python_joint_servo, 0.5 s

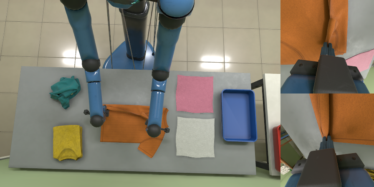R joints -17 29 54 3 -106 -83, 485 -75 31, -40 -7 -92, 90 16 -40, 4. L joints 5 21 73 1 -109 -109, 501 248 54, -27 -5 -96, -93 26 25, 4. Torso joints 728. Base. Camera 577 180 1452, -17 -3 -99, -21 98 1
right.servo_j([-0.305, 0.500, 0.947, 0.060, -1.857, -1.440])
right.gripper.move(0.004)
left.servo_j([0.089, 0.362, 1.270, 0.023, -1.908, -1.910])
left.gripper.move(0.004)
torso.move(0.728)
base.move(0.000, 0.000, 0.000)

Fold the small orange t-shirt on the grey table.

right.servo_j([-0.298, 0.650, 0.627, 0.070, -1.791, -1.455])
right.gripper.move(0.001)
left.servo_j([0.097, 0.595, 0.756, 0.030, -1.816, -1.978])
left.gripper.move(0.002)
